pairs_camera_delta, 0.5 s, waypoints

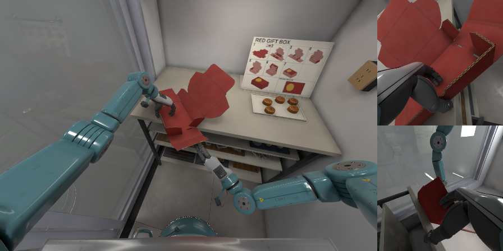R 64 118 550, -29 -38 88, -55 -68 -48, 82, tips 15 -2 124, 21 96 126, 4 95 125. L -128 -58 672, -18 65 74, -90 19 -39, 53, tips 16 -13 124, 21 -83 125, 5 -79 125. Base. Head 0 50. Camera 1304, 0 -64 -77

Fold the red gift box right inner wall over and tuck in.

R: position x=-4 y=-84 z=-5 rotation rx=+0.1 ry=-0.5 rz=-1.6 grip=+1 thumb thumb_x=+0 thumb_y=+0 thumb_z=+0 middle middle_x=+0 middle_y=+2 middle_z=+0 | L: position x=-6 y=+11 z=+10 rotation rx=-1.3 ry=-2.1 rz=+1.5 grip=-3 thumb thumb_x=+0 thumb_y=-2 thumb_z=+0 index index_x=+0 index_y=+1 index_z=+1 middle middle_x=+0 middle_y=+0 middle_z=+0 | base forward=+0 left=+0 turn_left=+0.0
